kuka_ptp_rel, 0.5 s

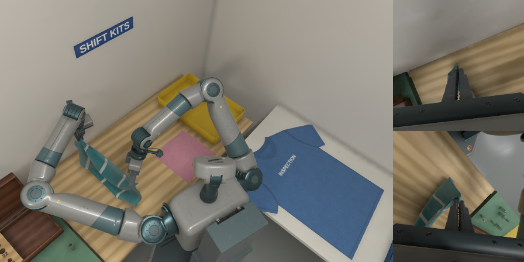R joints 133 -3 -97 108 -44 52 46, 314 216 1015, -15 30 -94, -77 57 31, 3. L joints 115 51 -94 98 96 -94 52, 644 333 1015, 24 2 -97, 8 -100 0, 5. Torso joints 549. Base. Camera -284 413 2253, 46 -39 -80, -52 -85 11

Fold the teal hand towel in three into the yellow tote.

R: PTP_REL {A1 -1.12, A2 2.97, A3 -8.27, A4 9.44, A5 -8.24, A6 -3.92, A7 -0.25}
R: GRIP(0.0)
L: PTP_REL {A1 -6.26, A2 -5.74, A3 -2.06, A4 3.10, A5 -6.93, A6 8.18, A7 8.06}
L: GRIP(0.0)
